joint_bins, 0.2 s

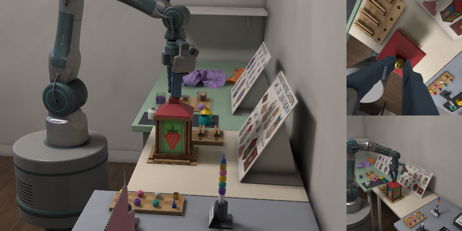R joints 65 3 109 0 68 144, 208 -384 222, 1 0 -100, -50 -87 0, 21. Torso joints 26. Base. Camera -904 -1454 637, 68 66 -30, 70 -71 1

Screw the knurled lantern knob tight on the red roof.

129 128 128 129 128 128 113 128 128 128 128
